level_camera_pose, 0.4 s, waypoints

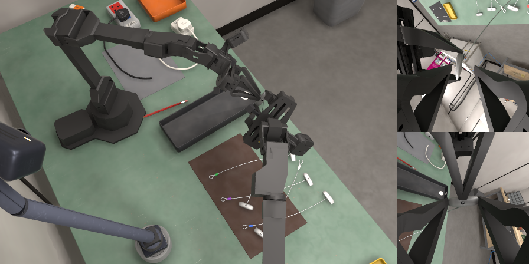R 119 877 568, -2 45 89, 56 -73 38, 44. L 105 873 589, 81 43 -39, 10 56 82, 34. Camera 1217, -4 87 48, 100 5 0
R530719392498545589556427538044 L526718397581543461510556582034

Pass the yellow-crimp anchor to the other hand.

R530719392498545589556427538034 L529720396582543461510555583027
